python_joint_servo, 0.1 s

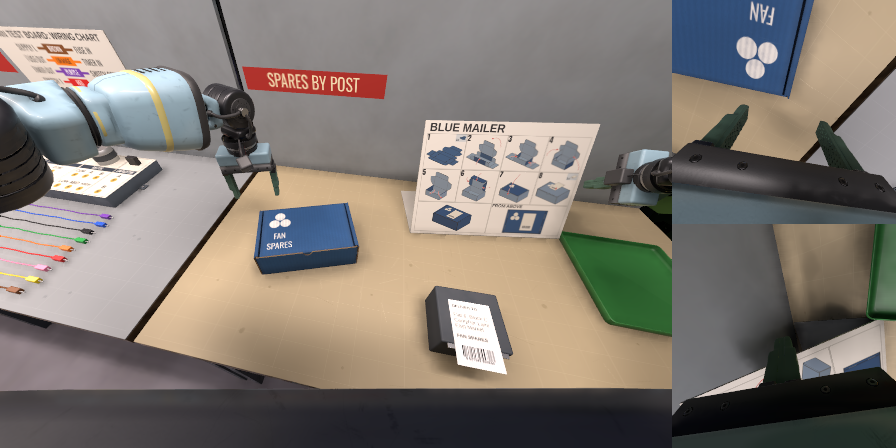R joints 115 71 -102 62 -86 36 -87, 630 -662 147, 70 -13 -70, -68 14 -72, 0. L joints 126 22 -118 64 -68 77 43, 623 205 131, -1 1 -100, -13 99 1, 90. Torso joints 446. Base. Head 0 48. Camera 169 0 508, 67 0 -74, 0 -100 0
right.servo_j([1.999, 1.235, -1.781, 1.082, -1.506, 0.632, -1.519])
right.gripper.move(0.000)
left.servo_j([2.205, 0.393, -2.057, 1.110, -1.182, 1.349, 0.743])
left.gripper.move(0.090)
torso.move(0.446)
base.move(0.000, 0.000, 0.000)
head.move(-0.003, 0.838)

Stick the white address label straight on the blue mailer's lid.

right.servo_j([1.946, 1.171, -1.769, 0.990, -1.453, 0.598, -1.568])
left.servo_j([2.206, 0.394, -2.057, 1.113, -1.182, 1.349, 0.744])
